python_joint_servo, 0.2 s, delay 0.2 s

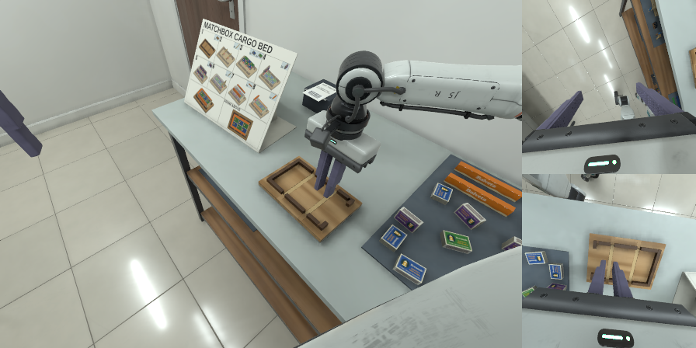R joints 86 64 -90 115 -93 87 -56, 406 -292 96, 0 0 -100, 96 29 0, 16. L joints 123 40 -107 85 -65 98 -137, 492 240 306, 0 0 -100, 0 -100 0, 128. Torso joints 378. Base. Head -22 48. Camera 143 -29 525, 62 -25 -74, -37 -93 0
right.servo_j([1.500, 1.126, -1.578, 2.008, -1.624, 1.517, -0.984])
right.gripper.move(0.016)
left.servo_j([2.154, 0.699, -1.860, 1.475, -1.142, 1.712, -2.398])
left.gripper.move(0.128)
torso.move(0.378)
base.move(0.000, 0.000, 0.000)
head.move(-0.384, 0.840)

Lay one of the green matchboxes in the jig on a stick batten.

right.servo_j([1.500, 1.134, -1.578, 2.015, -1.625, 1.516, -0.985])
left.servo_j([2.154, 0.696, -1.858, 1.477, -1.142, 1.711, -2.393])
base.move(0.000, 0.000, -0.156)
head.move(-0.386, 0.840)
